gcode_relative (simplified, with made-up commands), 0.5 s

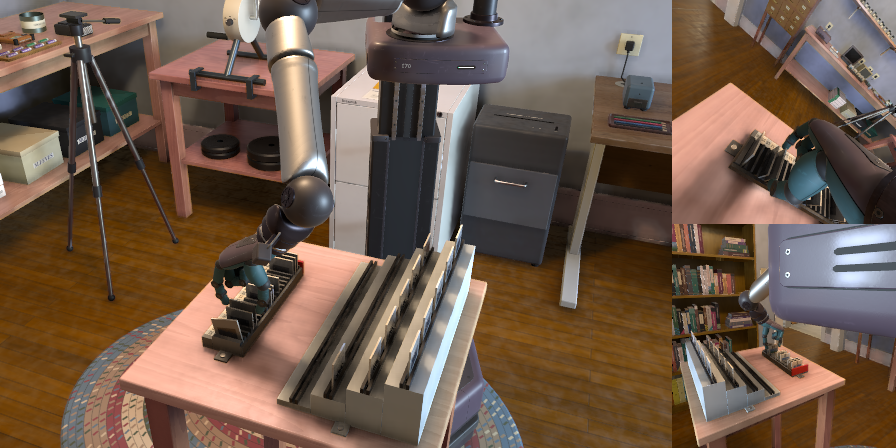R 560 -315 63, 0 0 -100, -32 -95 0, 33, tips 15 14 124, 15 78 125, 6 45 63, -10 43 56, -22 42 51. Base. Camera 1408 -150 720, -86 -1 -51, -2 100 2

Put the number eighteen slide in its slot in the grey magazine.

G91 G1 X53.0 Y56.9 Z50.0 A0.0 B0.0 C31.2 S34.0
M100 (middle) 0.0 -2.3 9.0
M100 (ring) 0.2 -2.3 6.3
M100 (little) 0.6 -2.6 4.2
